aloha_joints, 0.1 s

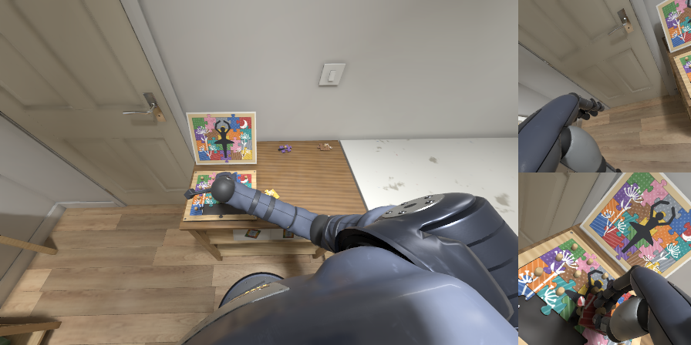R joints 17 10 -43 102 -13 -86 57, 501 -63 69, 3 1 -100, 97 -24 2, 7, tips 15 35 124, 24 56 126, 7 57 125, -10 40 64, -21 39 58. L joints 48 117 -36 143 89 -55 42, 350 356 385, 0 0 -100, -100 0 0, 96, tips 15 12 123, 21 -106 124, 4 -106 125, -13 -107 122, -28 -104 102. Torso joints 796. Base. Head -26 54. Camera 116 -31 698, 53 -26 -81, -44 -90 0
[0.838, 2.041, -0.633, 2.490, 1.547, -0.960, 0.730, 1.00, 0.015, 0.012, 0.123, 0.021, -0.106, 0.124, 0.004, -0.106, 0.125, -0.013, -0.107, 0.122, -0.028, -0.104, 0.102, 0.299, 0.178, -0.756, 1.783, -0.219, -1.505, 1.001, 0.07, 0.015, 0.035, 0.124, 0.024, 0.056, 0.126, 0.007, 0.057, 0.125, -0.010, 0.040, 0.064, -0.021, 0.039, 0.058, 0.796, 0.000, 0.000, 0.000, -0.451, 0.943]

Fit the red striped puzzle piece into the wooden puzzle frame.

[0.840, 2.043, -0.635, 2.490, 1.548, -0.958, 0.729, 1.00, 0.015, 0.012, 0.123, 0.021, -0.106, 0.124, 0.004, -0.106, 0.125, -0.013, -0.107, 0.122, -0.028, -0.104, 0.102, 0.327, 0.015, -0.845, 1.655, -0.376, -1.628, 1.211, 0.04, 0.015, 0.037, 0.124, 0.023, 0.056, 0.126, 0.006, 0.056, 0.125, -0.010, 0.040, 0.065, -0.021, 0.039, 0.058, 0.796, 0.000, 0.000, 0.000, -0.451, 0.942]
